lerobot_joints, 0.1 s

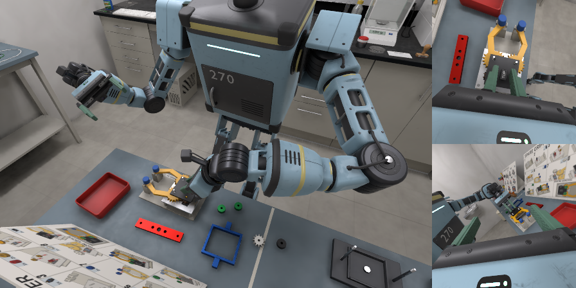R joints 30 22 30 114 -70 98 -23, 401 -288 231, 25 97 -7, 88 -26 -40, 110. L joints 83 37 -78 108 -98 55 -20, 450 22 74, 6 -63 -78, -100 -8 -1, 25. Torso joints 467. Base. Camera 750 276 618, -63 -34 -70, -48 88 1
{"right_j1.pos": 30.2, "right_j2.pos": 21.9, "right_j3.pos": 29.7, "right_j4.pos": 113.6, "right_j5.pos": -70.2, "right_j6.pos": 98.2, "right_j7.pos": -22.8, "right_grip.pos": 100, "left_j1.pos": 83.4, "left_j2.pos": 36.9, "left_j3.pos": -78.0, "left_j4.pos": 108.3, "left_j5.pos": -97.8, "left_j6.pos": 55.3, "left_j7.pos": -20.3, "left_grip.pos": 22, "t1.pos": 467.1, "forward.pos": 0.0, "left.pos": 0.0, "turn_left.pos": 0.0}

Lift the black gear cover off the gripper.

{"right_j1.pos": 30.2, "right_j2.pos": 21.9, "right_j3.pos": 29.7, "right_j4.pos": 113.6, "right_j5.pos": -70.2, "right_j6.pos": 98.2, "right_j7.pos": -22.8, "right_grip.pos": 100, "left_j1.pos": 83.4, "left_j2.pos": 36.9, "left_j3.pos": -78.0, "left_j4.pos": 108.3, "left_j5.pos": -97.8, "left_j6.pos": 55.3, "left_j7.pos": -20.3, "left_grip.pos": 0, "t1.pos": 467.1, "forward.pos": -0.2, "left.pos": 0.2, "turn_left.pos": 0.0}
